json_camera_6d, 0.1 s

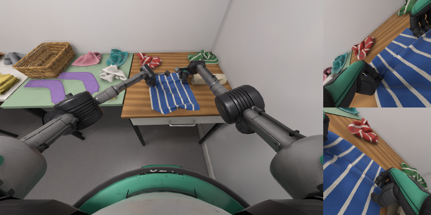R 150 -195 783, 0 56 83, -20 -81 55, 24, tips 16 29 124, 21 69 125, 4 68 125, -13 65 122, -27 67 109. L -58 -159 758, 1 54 84, 5 84 -54, 0, tips 13 -46 121, 21 -53 126, 3 -54 125, -13 -47 122, -28 -49 109. Base. Head 0 52. Camera 1348, 0 -57 -82
{"right": {"position": [0.150, -0.195, 0.783], "rotation": [-0.980, 0.164, -0.117, -0.201, -0.812, 0.547], "gripper": 0.024, "thumb": [0.016, 0.029, 0.124], "index": [0.021, 0.069, 0.125], "middle": [0.004, 0.068, 0.125], "ring": [-0.013, 0.065, 0.122], "little": [-0.027, 0.067, 0.109]}, "left": {"position": [-0.058, -0.159, 0.758], "rotation": [0.999, -0.041, 0.020, 0.045, 0.843, -0.535], "gripper": 0.000, "thumb": [0.013, -0.046, 0.121], "index": [0.021, -0.053, 0.126], "middle": [0.003, -0.054, 0.125], "ring": [-0.013, -0.047, 0.122], "little": [-0.028, -0.049, 0.109]}, "base": [0.000, 0.000, 0.000], "head": [-0.001, 0.899]}

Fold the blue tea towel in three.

{"right": {"position": [0.150, -0.194, 0.784], "rotation": [-0.980, 0.164, -0.116, -0.201, -0.811, 0.549], "gripper": 0.024, "thumb": [0.015, 0.028, 0.124], "index": [0.021, 0.068, 0.125], "middle": [0.004, 0.067, 0.125], "ring": [-0.013, 0.062, 0.122], "little": [-0.027, 0.064, 0.109]}, "left": {"position": [-0.058, -0.158, 0.760], "rotation": [0.999, -0.041, 0.021, 0.046, 0.842, -0.538], "gripper": 0.000, "thumb": [0.020, -0.077, 0.102], "index": [0.019, -0.030, 0.114], "middle": [0.005, -0.042, 0.120], "ring": [-0.013, -0.048, 0.122], "little": [-0.027, -0.050, 0.109]}, "base": [0.000, 0.000, 0.000], "head": [-0.001, 0.899]}
